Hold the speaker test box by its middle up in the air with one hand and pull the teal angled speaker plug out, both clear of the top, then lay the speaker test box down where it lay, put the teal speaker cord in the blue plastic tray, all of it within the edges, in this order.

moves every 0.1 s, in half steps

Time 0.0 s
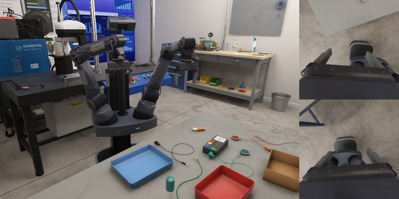C519 R458573519500600500407500464110e395536559 L552576539500600500407500464110e532538612

R499498503 L499498503
R499496503 L498496501
R499488503e500488500 L498488501e500490500
R498476501e500476500 L498476501e500476500
R498464501e500464500 L499464503e500464500
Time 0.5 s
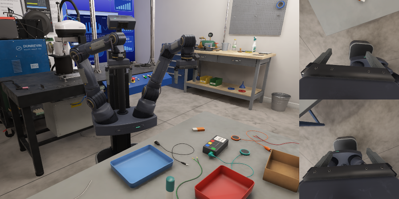C519 R458569519500600500407500464110e395534559 L552573539500600500407500464110e532536612

R498456501e502460499 L499456503e500460500
R499448503e503458497 L499448503e501458497
R499448503e503458497 L499448503e501458496
R498452501e502456499 L498452501e499456498
R499456503e502456499 L498454501e499456498
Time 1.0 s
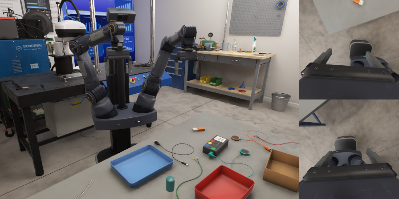C519 R458557519500600500407500464110e395523559 L552560539500600500407500464110e532525611

R499456503e500456500 L498454501e499456498
R499458503e500456500 L499456503e500456500
R498456501e500456500 L499456503e500456500
R498454501e502456499 L499454503e500456500
R499456503e500458500 L498456501e500458500
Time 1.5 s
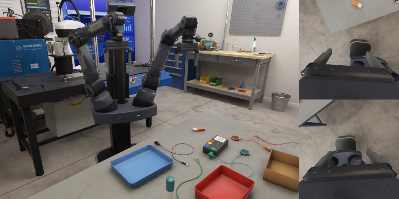C519 R458545519500600500407500464110e395512559 L552549539500600500407500464110e532514611

R499458503e500458500 L498458501e500458500
R499456503e500458500 L499456503e500458500
R498456501e500458500 L499456503e500458500
R499458503e499458498 L499456503e500458500
R498458501e499458498 L498458501e500458500
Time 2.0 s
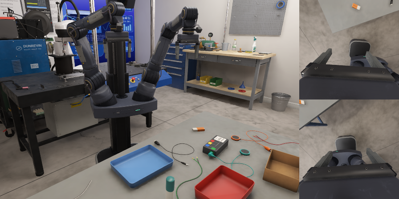C519 R458535519500600500407500464110e395501559 L552538539500600500407500464110e532503611

R499458503e500456500 L498458501e500456500
R499456503e500456500 L499456503e500456500
R499456503e500456500 L499456503e500456500
R498460501e500456500 L499460503e501456502
R499472503e498460501 L498470501e501460502
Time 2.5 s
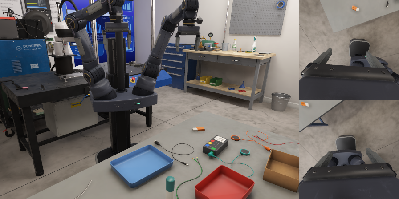C519 R458524519500600500407500464110e395489559 L552528539500600500407500464110e532491612

R499484503e498476501 L499482503e501476502
hold
hold
hold
hold
B502500502
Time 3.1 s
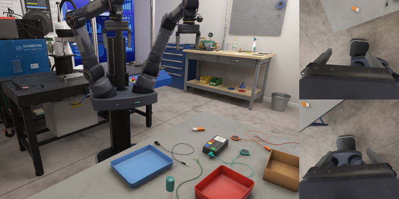C519 R458523519500600500407500464110e395486559 L552526539500600500407500464110e532488612

B510498507
B522496515
B534495524
B546494532
B555492538
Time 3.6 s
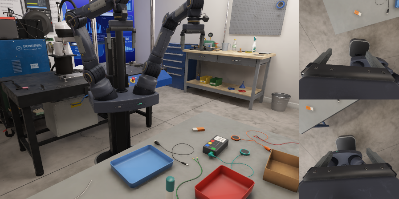C519 R465523510500600500409500460110e401486543 L557526535500600500408500460110e535488605

B562491543
B565491546
B567492548
B566492546
L499498504 B564492544
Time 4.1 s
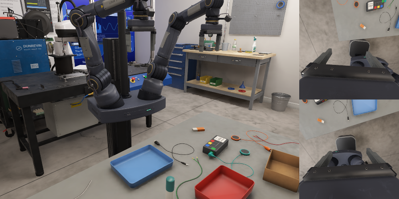C519 R493523479500600500417500444110e422486504 L580526519500600500417500444110e544488586

B558492541
B548493534
B539494528
B529496520
B516498511
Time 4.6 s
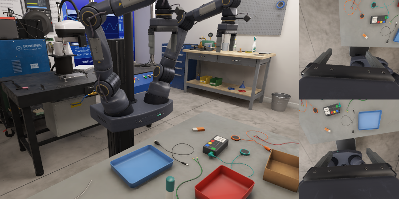C519 R514523461500600500424500435110e441486478 L596526512500600500424500435110e552488575

hold
hold
hold
hold
hold
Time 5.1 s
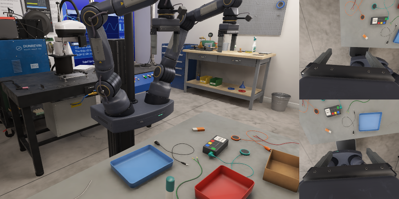C519 R515523461500600500424500434110e442486477 L596526512500600500424500435110e553488574

hold
hold
R501504496501500497460 L494506494500494500480
R506512487504500494460 L490518482500486500500
R511520475508498491460 L487532466500476500500
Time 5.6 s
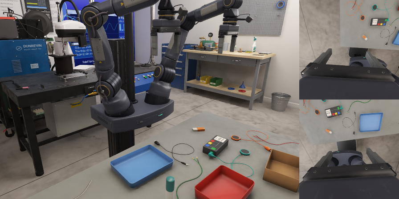C519 R516524460501600501424501435110e442487477 L596527511500600500426500432110e553488573

R515526468511498490500 L482540458500468500500
R518534460515498487460 L477546451500464500500
R523540454516496484460 L476548447500462500500
R526540451515496482472 L478548446499462498500
R527540449515496480500 L478550446499462498500
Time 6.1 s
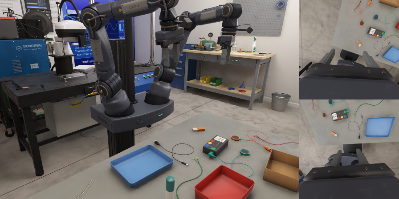C519 R522533449513598514428519434041e444488473 L591540497500600501452500412090e555489566

R527540449516498480500 L478550446498462501500
R526542451517498482500 L478548448498462501500
R526542451517498482500 L478550448498460501500
R526540451515496482500 L478550448500462500500
R525540449517496482500 L477550449500462500500
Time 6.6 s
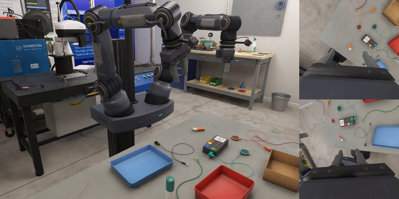C519 R529543437527592528433539436040e449492464 L587552484500600500482500402090e557491556

R525540449517496482500 L478548448499462498500
R527540449517498482500 L478550446499460498500
R528540451517498482500 L478550446498460501500
R526540451517496482500 L478550448498460501500
R525540449515496480500 L478550448500462500500
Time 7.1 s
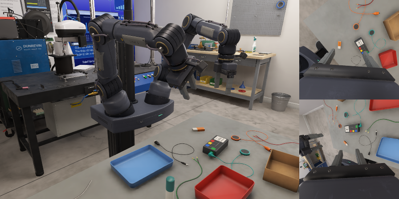C519 R537555422540580545444560443040e457501450 L581567469500600500521500402090e557494542

R524536452515498482500 L478548448499462498500
R524536452515498482500 L478550448499460498500
R520532460514498485500 L478554448498462501500
R516526467511498488500 L478558448498462501500
R514518478509498491500 L479566450498462501500
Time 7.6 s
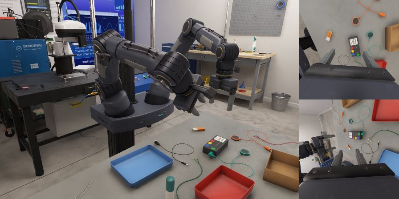C519 R543564410549567555455574450040e463514438 L576581455500600500553500415090e555500527

R509512484506500494500 L480576452499464498500
L484582459499468498500
R500500500499500498500 L485576467498476501500
L491562478498482501500
L493546485498488501500
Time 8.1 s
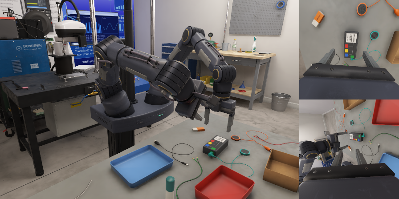C519 R544566408551564557458577452040e464518435 L572601444500600500573500432090e553510514

L496522495
L500506500
hold
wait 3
R499498504 L499496504
R500496506
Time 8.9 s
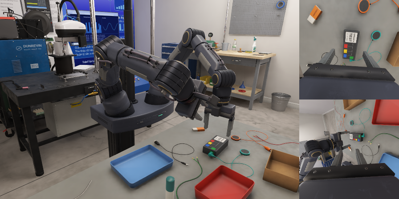C519 R544566408551564557458577452040e464518435 L571604443500600500574500433090e553511512

hold
hold
hold
L501512502
L501526502
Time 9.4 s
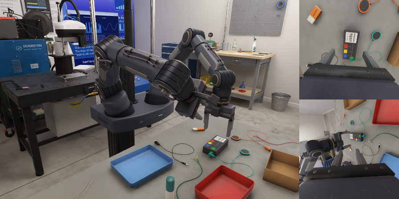C519 R544565408551564557458577452040e464518435 L571604443500600500574500433090e553511512

L503544501
L502552499
L504556499
L504554499
L503546501
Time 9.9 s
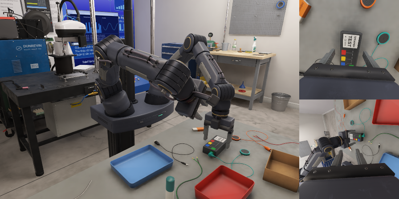C519 R544565408551564557458577452040e464518435 L572619443500600500574500433090e555517507

L503530501499500498500e509520489
L501516502
hold
hold
L499498503500498500460
L499498503500498500460
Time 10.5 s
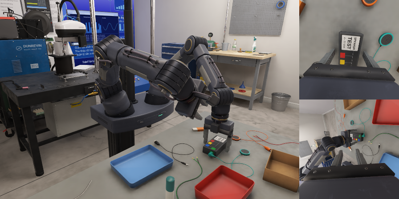C519 R544565408551564557458577452040e464518435 L572622443501600500575500433090e556519506

L499498503500500500460
hold
L501498502500500500460
L501498502500500500460
L501496502500500500490
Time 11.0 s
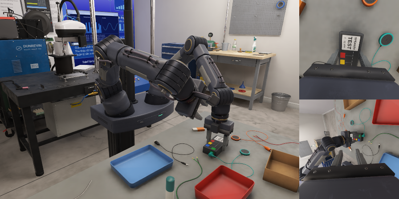C519 R544565408551564557458577452040e464518435 L572622443501600500575500434060e556519506

L499480503500500500490
L499462503499500503490
L498444501489500510500
R501500504 L498438501480500517500
R510504511 L500444500476500523500
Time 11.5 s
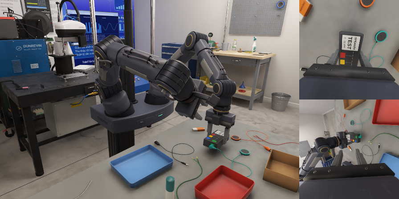C519 R544565408551564557458577452040e464518435 L572612442494600493575500434060e558514512

R517510520 L498458501473500526500
R529518530 L498464501471500527500
R539524540 L498464501471500527500
R546528548 L498464501473500526500
R546530548 L500464500471500527500
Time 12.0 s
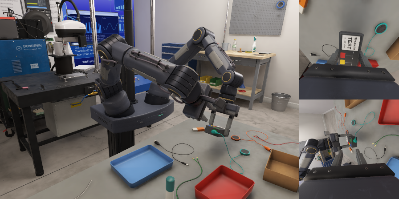C519 R552571416551564557458577452040e467517437 L572603442473591470575500434060e570510526

R545530546 L498464501472500524500
R539526542 L498466501476500523500
R530520532 L498474501480500517500
R520514523 L501482502485500511500
R510506511501502502500 L499490503
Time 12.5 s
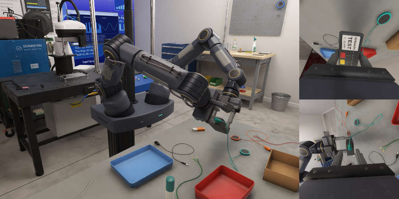C519 R561577425551564557457577452040e471517438 L572596442458578453575499434060e579512536

L499494503499500503500
R498498501500500500500
hold
hold
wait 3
L496500501
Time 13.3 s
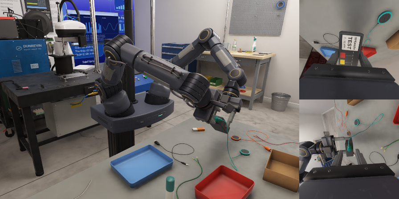C519 R562577426551564557457577452040e472518438 L572595442458577452575500434060e579512537

hold
hold
hold
R503506508500500500492
R509514514
R513518519
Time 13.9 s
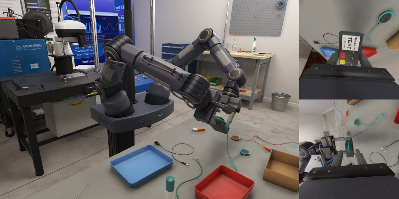C519 R562578426551564557457577452040e472518438 L571596442458577452575500434060e579512537

R515518518497500499500
R512516517
R509514516
R506508511
hold
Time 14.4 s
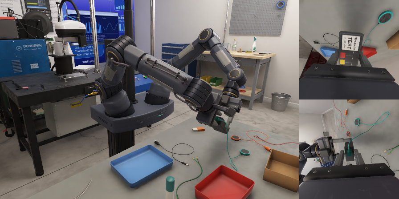C519 R566583430551565557457576452032e474518438 L571596442458577452575500434060e579512537

hold
R498498501500500500468
hold
hold
hold
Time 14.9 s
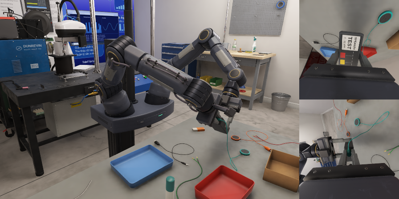C519 R566583430551565557457576452013e474518438 L572595442458577452575500434060e579512537

hold
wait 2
R495492497
R489484491
R481476481
R474468473
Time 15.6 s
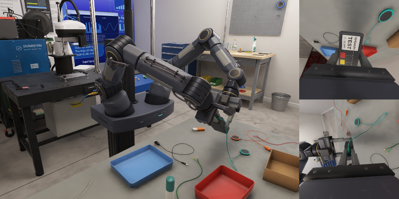C519 R564581429551565557457576452013e473518438 L571595441457576452574500433060e579512537

R471464470
R475470477
R485480488
R493492498
hold
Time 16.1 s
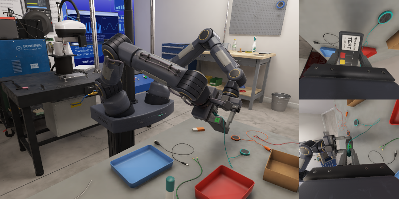C519 R560575424551565557457576452013e470517438 L571596442458577452575500434060e579512537

hold
hold
hold
hold
hold
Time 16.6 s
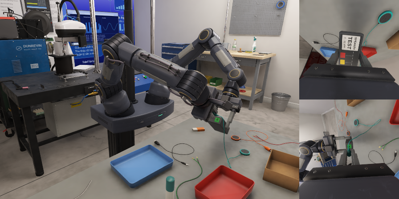C519 R560575424551565557457576452013e470517438 L571596442458577452575500434060e579512537

R497494492499506498500 L499504503505500496500
R494488481499512498500 L499512503509500491500
R487478466501520496500 L498524501518502484500
R484472457503526495500 L501532502522500478500
R483468449502532493500 L501534502525500475500
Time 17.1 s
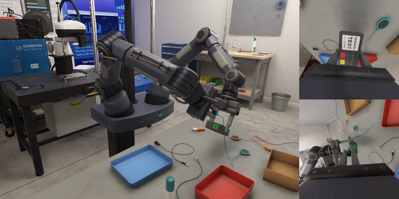C519 R557571416561562548452578460013e466514438 L572601442468587464575500433060e574511531

R484466444500534494500 L501534504529500473500
R482466447500532494500 L501536504529500473500
R484470451501530496500 L501536502528500472500e455514441
R488476464501524496500 L501536504528500472500
R492482477501516497500 L501536504529500473500
